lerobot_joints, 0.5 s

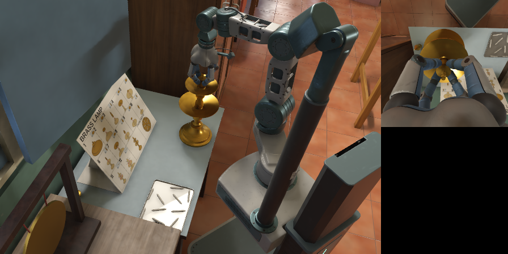R joints 29 -49 -2 107 0 75 -68, 500 26 326, 0 0 -100, 5 100 0, 21, tips 0 -22 157, 19 0 157, 0 18 157, -21 0 158. Torso joints 571. Base. Camera -376 748 1217, 55 -43 -72, -56 -83 7
{"j1.pos": 29.0, "j2.pos": -49.1, "j3.pos": -2.0, "j4.pos": 106.9, "j5.pos": 0.5, "j6.pos": 75.1, "j7.pos": -67.5, "grip.pos": 13, "thumb_x.pos": 0.0, "thumb_y.pos": -21.5, "thumb_z.pos": 156.7, "index_x.pos": 18.7, "index_y.pos": 0.0, "index_z.pos": 156.5, "middle_x.pos": 0.0, "middle_y.pos": 18.3, "middle_z.pos": 157.0, "ring_x.pos": -20.9, "ring_y.pos": 0.0, "ring_z.pos": 157.6, "t1.pos": 571.4, "forward.pos": 0.0, "left.pos": 0.0, "turn_left.pos": 0.0}

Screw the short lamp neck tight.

{"j1.pos": 21.5, "j2.pos": -38.3, "j3.pos": -5.6, "j4.pos": 110.5, "j5.pos": -0.1, "j6.pos": 75.0, "j7.pos": -6.6, "grip.pos": 4, "thumb_x.pos": 0.0, "thumb_y.pos": -6.5, "thumb_z.pos": 149.1, "index_x.pos": -3.0, "index_y.pos": 0.0, "index_z.pos": 144.3, "middle_x.pos": 0.0, "middle_y.pos": -3.9, "middle_z.pos": 143.5, "ring_x.pos": 4.5, "ring_y.pos": 0.0, "ring_z.pos": 143.0, "t1.pos": 571.5, "forward.pos": 0.0, "left.pos": 0.0, "turn_left.pos": 0.0}
